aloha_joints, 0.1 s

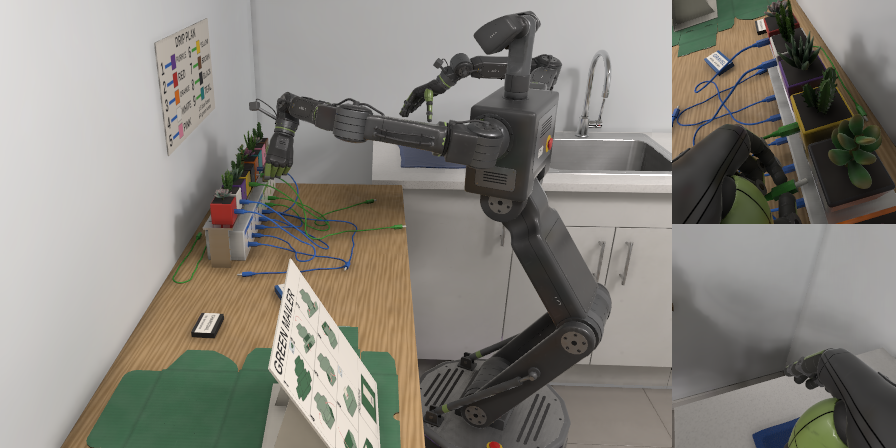R joints -3 99 15 127 -97 55 -111, 430 -300 198, 11 41 -90, 96 -27 0, 96, tips 15 -12 123, 21 106 124, 4 106 125, -13 107 122, -28 104 102. L joints 101 26 -105 57 76 -101 159, 631 317 130, 40 3 -92, 53 -82 21, 2, tips 19 -34 107, 19 -56 107, 7 -45 63, -10 -43 56, -22 -42 51. Torso joints 433. Base. Camera -402 1703 764, 45 -79 -41, -87 -50 -1
[1.756, 0.457, -1.839, 0.990, 1.329, -1.766, 2.769, 0.02, 0.019, -0.034, 0.107, 0.019, -0.056, 0.107, 0.007, -0.045, 0.063, -0.010, -0.043, 0.056, -0.022, -0.042, 0.051, -0.046, 1.729, 0.254, 2.218, -1.689, 0.956, -1.934, 1.00, 0.015, -0.012, 0.123, 0.021, 0.106, 0.124, 0.004, 0.106, 0.125, -0.013, 0.107, 0.122, -0.028, 0.104, 0.102, 0.433, 0.000, 0.000, 0.000]

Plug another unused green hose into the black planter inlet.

[1.758, 0.458, -1.839, 0.991, 1.327, -1.761, 2.746, 0.00, 0.019, -0.039, 0.105, 0.020, -0.051, 0.105, 0.007, -0.044, 0.063, -0.010, -0.043, 0.056, -0.022, -0.042, 0.051, -0.046, 1.729, 0.254, 2.218, -1.689, 0.956, -1.934, 1.00, 0.015, -0.012, 0.123, 0.021, 0.106, 0.124, 0.004, 0.106, 0.125, -0.013, 0.107, 0.122, -0.028, 0.104, 0.102, 0.433, 0.000, 0.000, 0.000]
